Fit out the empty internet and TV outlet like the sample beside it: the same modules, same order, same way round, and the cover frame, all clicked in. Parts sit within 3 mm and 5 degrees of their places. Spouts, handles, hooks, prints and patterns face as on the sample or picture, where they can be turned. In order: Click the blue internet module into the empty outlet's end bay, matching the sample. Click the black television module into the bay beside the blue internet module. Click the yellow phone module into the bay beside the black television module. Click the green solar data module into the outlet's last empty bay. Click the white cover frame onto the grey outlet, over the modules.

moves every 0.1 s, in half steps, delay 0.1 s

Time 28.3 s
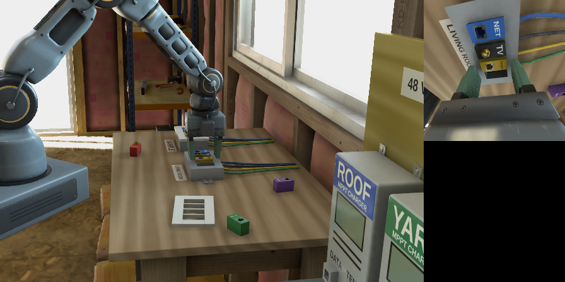C516 R495605572500600500597500526056e438499543

R524468405500434500500
R526478391500422500500
R527488383500416500500
R528494381498416500500
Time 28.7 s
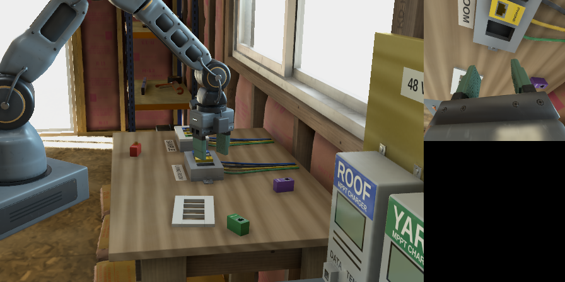C516 R501599550500600501570500572056e438495532

R528498381498414500500
R528500381498414500500
R528502381498414500500
R530504381498414500500
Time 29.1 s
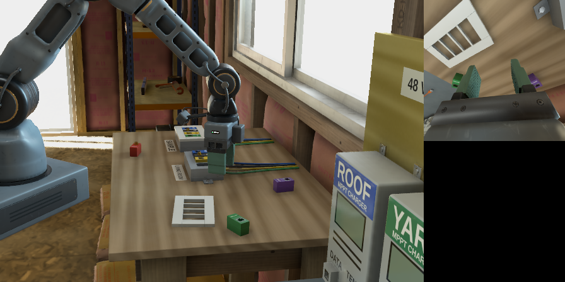C516 R507599525500600500514500599056e441496522

R529508383500416500500
R529512385500418500500
R525520395498424500500
R520528412498436500500
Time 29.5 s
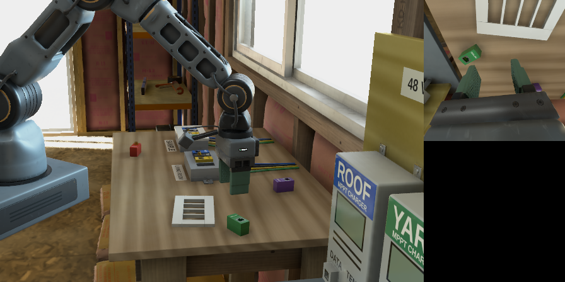C516 R513602501500600500456500590056e446501511

R513532443498458500500
R509528471498478500500
R504516490
R500506498500498498500
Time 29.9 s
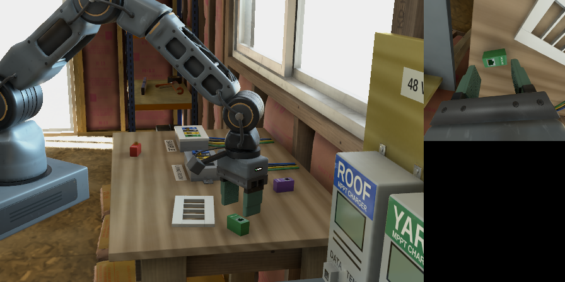C516 R515607492500600500439500579056e449506507

hold
R500500502
hold
hold
hold
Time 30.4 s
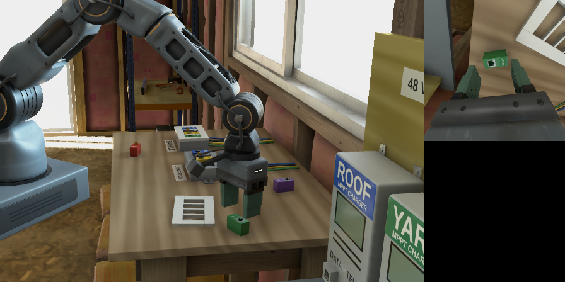C516 R515607493500600500439500579056e449506507

R500500502
hold
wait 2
R500510502500502500500
R499518504500504500500
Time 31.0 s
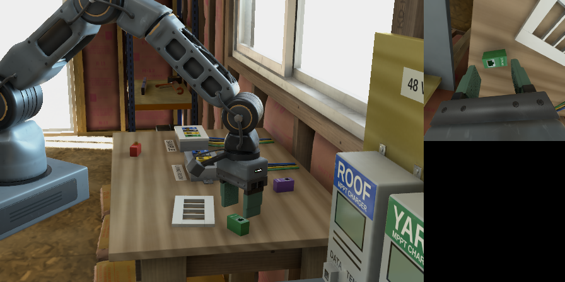C516 R515608493500600500439500579056e449506507

R499524504
R498522502
R498518500
R500512500500500500460
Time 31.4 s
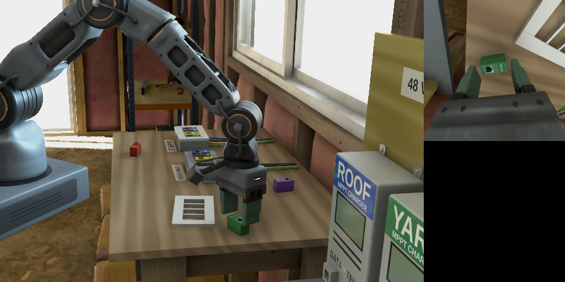C516 R515612493500600500440500580056e451508507

R502506500500502500460
R500502500500500500460
hold
R500498500500500500460
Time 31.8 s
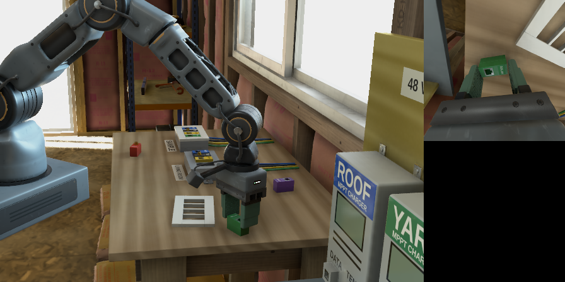C516 R515613493500600500440500580044e451508507

R500498500500500500490
R500498500500500500490
R500486500500500500490
R499470504500504500500
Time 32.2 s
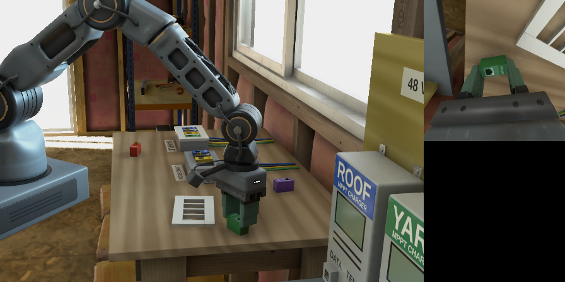C516 R515612493500600500440500580043e451508507

R495446519500516500500
R489428541500532500500
R484430572500554500500
R476448597500574502500
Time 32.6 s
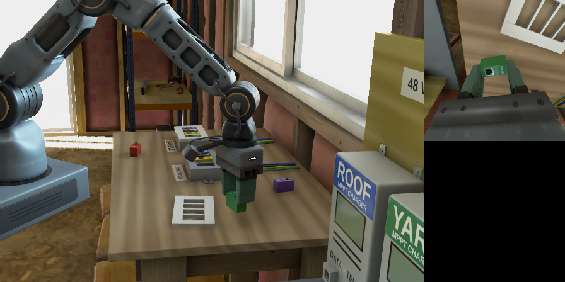C516 R513599502501600500461501592043e444500512

R474466611502584502500
R473480613502588500500
R473490613502588500500
R473498615500588500500
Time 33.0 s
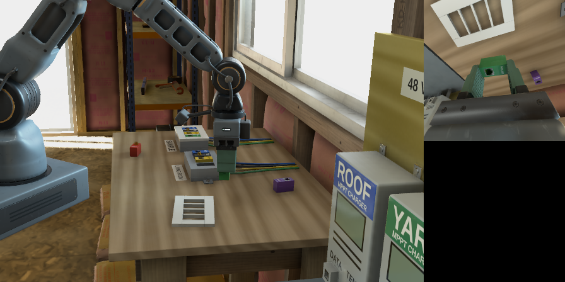C516 R507594525500600500523500597043e438494522

R473502615500590500500
R473504615502590500500
R473510613502588500500
R474516611502586500500
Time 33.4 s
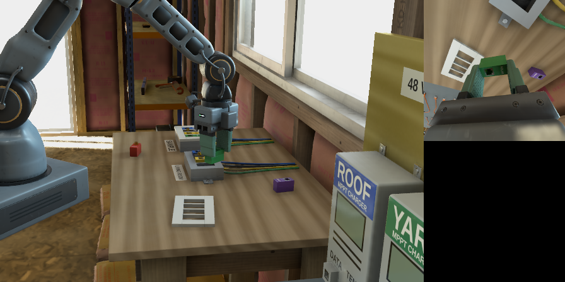C516 R501595550500600499577500564043e436494532

R475526601502580500500
R480534584502566500500
R487536553500542500500
R496530526500522500500
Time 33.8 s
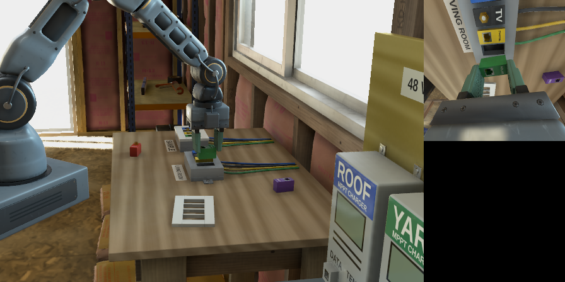C516 R496601567500600499598500522043e437497540

R499518508
hold
hold
hold
hold
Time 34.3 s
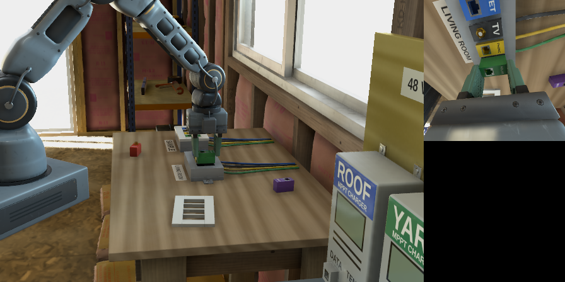C516 R496603568500600500598500518043e438498541

hold
R500500498
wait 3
R500502500
R500504498
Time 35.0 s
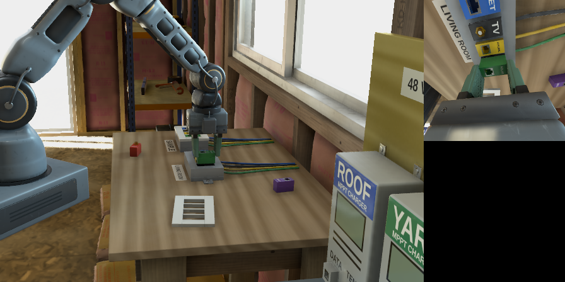C516 R496603568500600500598500519043e438498541

R500510498
R500516500
R500520502
R500522500
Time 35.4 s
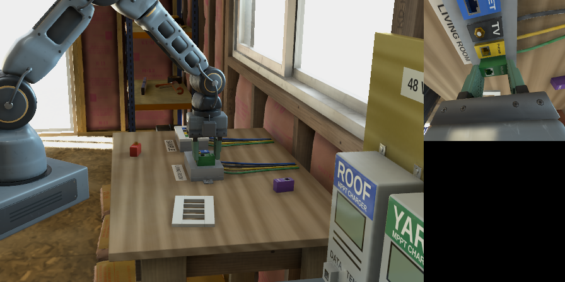C516 R496606568499600500598501518043e440499541

R500524500
R500526500
R500526500
R500534500
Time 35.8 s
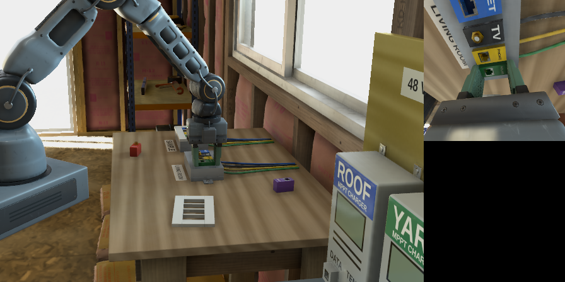C516 R496609568500600500598500519043e441501542

R500536500500500500500
hold
hold
R500518500
R500506500498500500513
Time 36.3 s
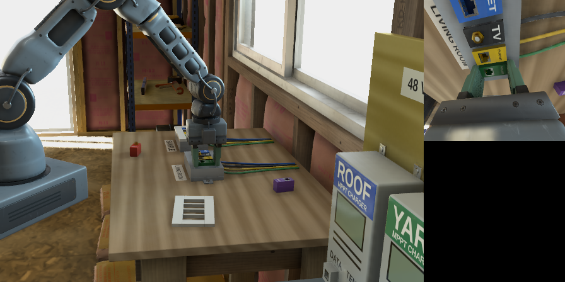C516 R496610568500600500598500519043e441501542

R500504500
R500504500500500500500
hold
R500498500500500500538
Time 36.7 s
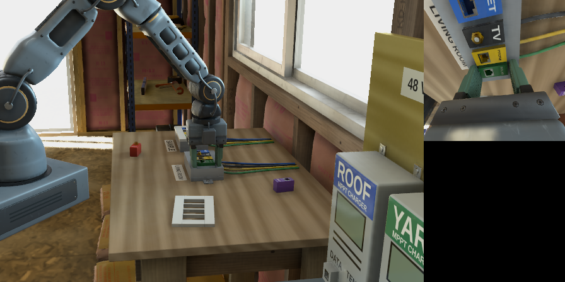C516 R496610568500600500598500518056e441501542

R500488500
R499474494
R497460471500502500500
R493454444500506500500
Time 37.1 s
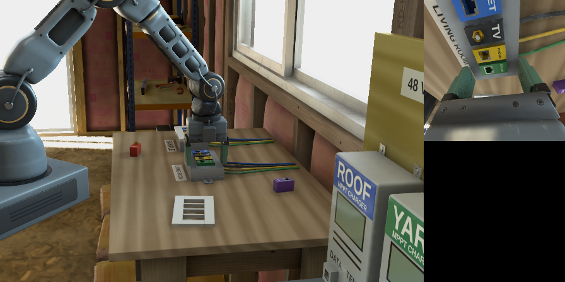C516 R496606567500600500598500518088e439498540

R490462411500508500500
R488476389500508500500
R487488378500510500500
R486498376498510500500
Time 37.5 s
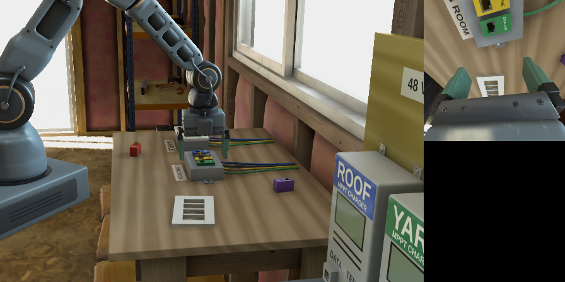C516 R494599547500600501599500513094e433491529

R486512376498510502500
R487526380498510502500
R489544403500508500500
R493556432500506500500
